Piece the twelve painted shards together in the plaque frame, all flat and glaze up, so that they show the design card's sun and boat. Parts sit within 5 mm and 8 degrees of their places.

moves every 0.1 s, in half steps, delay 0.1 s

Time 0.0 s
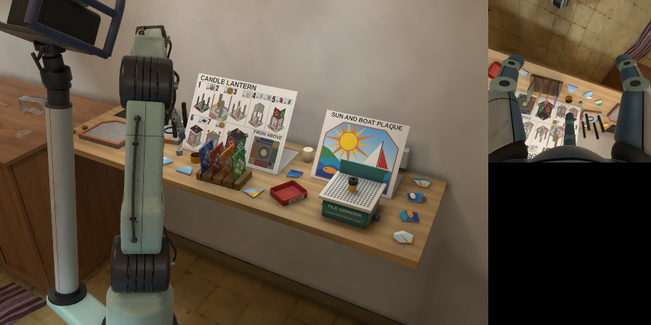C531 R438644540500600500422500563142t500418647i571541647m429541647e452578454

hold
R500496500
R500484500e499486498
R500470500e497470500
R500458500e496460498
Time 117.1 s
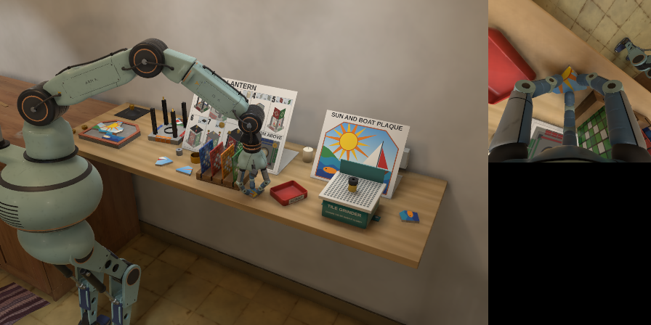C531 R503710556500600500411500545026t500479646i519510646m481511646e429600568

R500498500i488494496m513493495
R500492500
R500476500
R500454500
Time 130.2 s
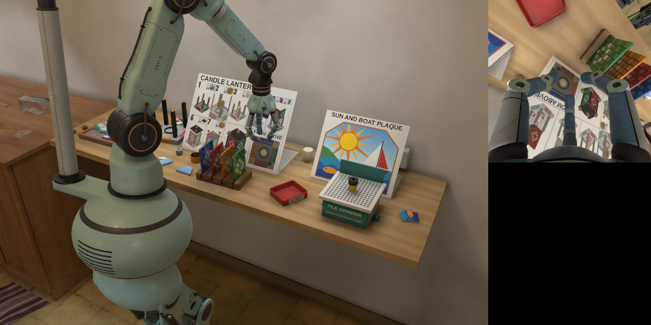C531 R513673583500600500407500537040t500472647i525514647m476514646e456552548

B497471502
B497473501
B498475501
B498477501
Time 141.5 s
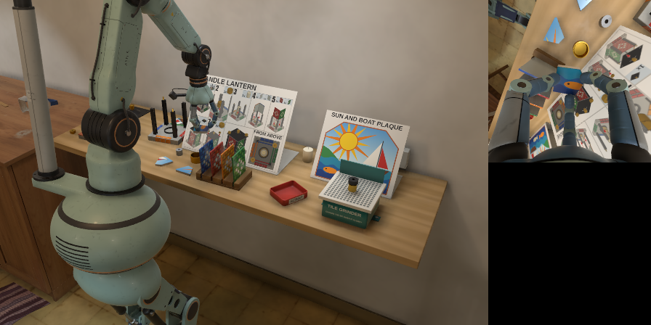C531 R459673605500600500541500591038t500474646i524514647m475514647e423548555

R429508533500508500500
R411510542500518500500
R396514550500534500500
R387514554501550502500
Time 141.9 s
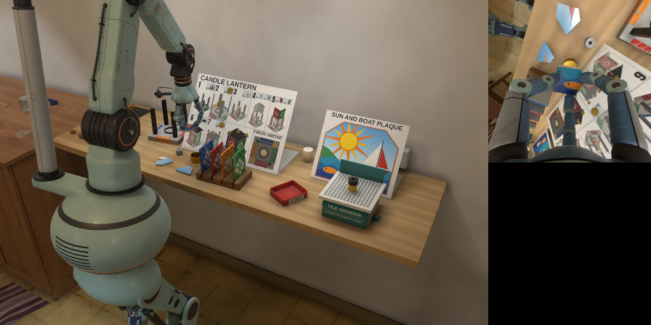C531 R442675613501600500550500587038t500474646i524514647m475514647e420548557

R382514555501560502500
R384514554501562502500
R382514555503562503500
R382516555503562503500
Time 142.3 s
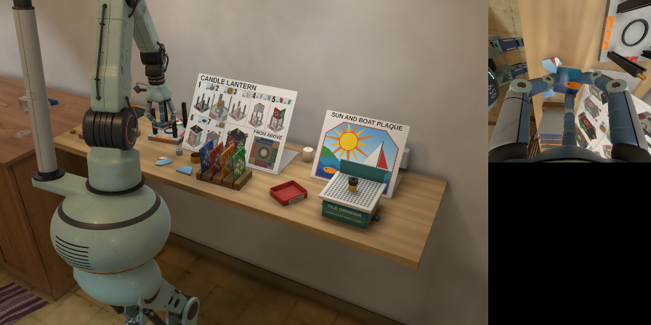C531 R417678626501600500582499557038t500474646i524514647m475514647e414551565

R384516554501562504500
R387518554500562503500
R385518556501564502500
R381520557501564502500
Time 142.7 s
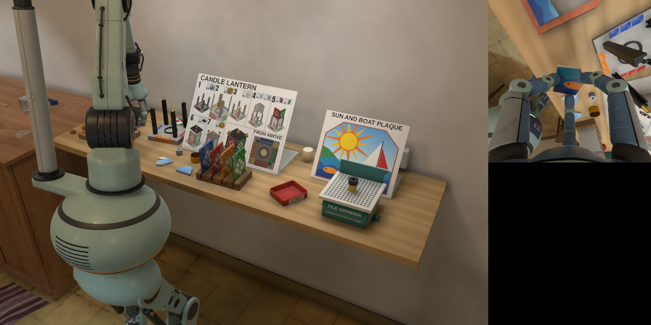C531 R392682638501600499599499514038t500474646i524514647m475514647e405557576

R382522555501564502500
R382524555501564502500
R384524557503564503500
R387528554503562503500
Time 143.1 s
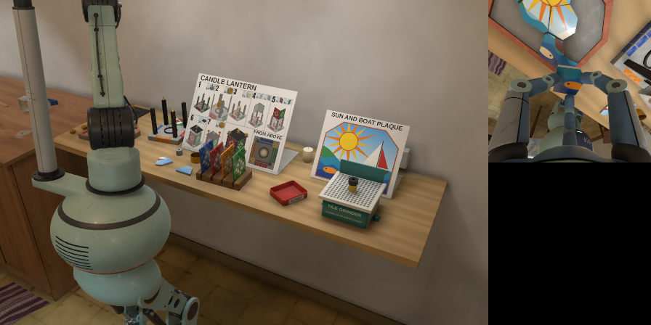C531 R367687650501600499594499467038t500474646i524514647m475514647e393566587

R390532552501554502500
R399536550501544502500
R415538541501528502500
R433540532501516502500
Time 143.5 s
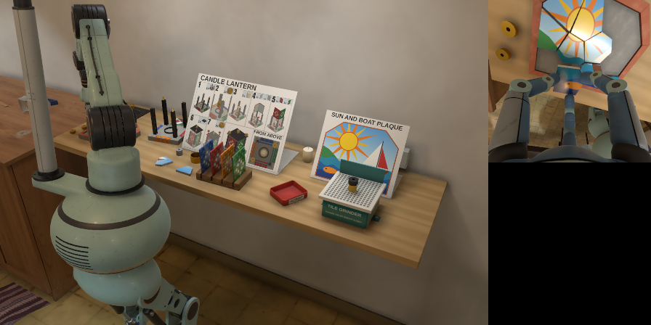C531 R344695661501600499576499435038t500474646i524514647m475514647e380580597

R458536521
R480528511
R494516505
hold
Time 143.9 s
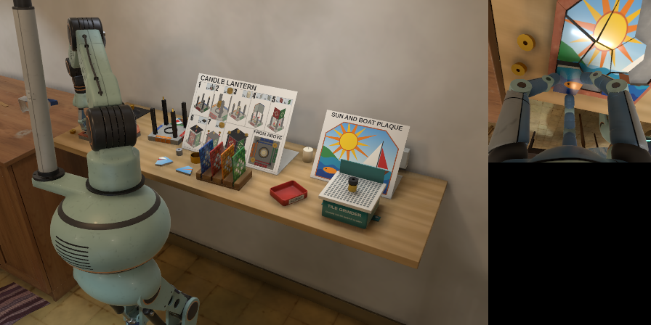C531 R336702665500600500573499432038t500474646i524514647m475514647e373591601

R500500500
hold
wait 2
R498502501
R498504501500502500500
